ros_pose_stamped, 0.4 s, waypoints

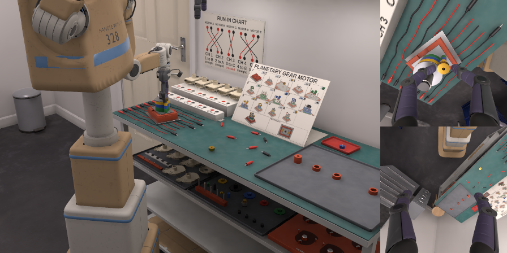R 385 -140 638, 0 0 -100, 0 100 0, 126, tips 0 -74 146, 0 74 147. L 126 564 118, 0 0 -100, 2 -100 0, 31, tips 0 24 146, 0 -23 146. Base. Camera 529 -1328 809, -14 91 -40, 99 14 -1
right_pose: {position: {x: 0.3849, y: -0.1398, z: 0.6383}, orientation: {x: 0.000, y: -1.000, z: 0.001, w: 0.001}}
right_gripper: {position: 0.1261}
right_thumb: {thumb_x: 0.0000, thumb_y: -0.0744, thumb_z: 0.1461}
right_index: {index_x: 0.0000, index_y: 0.0736, index_z: 0.1467}
left_pose: {position: {x: 0.1257, y: 0.5639, z: 0.1175}, orientation: {x: -1.000, y: -0.012, z: 0.000, w: 0.001}}
left_gripper: {position: 0.0309}
left_thumb: {thumb_x: 0.0000, thumb_y: 0.0241, thumb_z: 0.1459}
left_index: {index_x: 0.0000, index_y: -0.0234, index_z: 0.1464}
base: {forward: 0.0000, left: 0.0000, turn_left: 0.000}

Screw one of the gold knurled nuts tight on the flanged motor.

right_pose: {position: {x: 0.3850, y: -0.1401, z: 0.6383}, orientation: {x: 0.000, y: -1.000, z: 0.001, w: 0.001}}
left_pose: {position: {x: 0.1254, y: 0.5633, z: 0.1172}, orientation: {x: -1.000, y: -0.024, z: 0.001, w: 0.001}}
left_gripper: {position: 0.0247}
left_thumb: {thumb_x: 0.0000, thumb_y: 0.0191, thumb_z: 0.1459}
left_index: {index_x: 0.0000, index_y: -0.0195, index_z: 0.1464}
base: {forward: -0.0002, left: 0.0001, turn_left: 0.000}
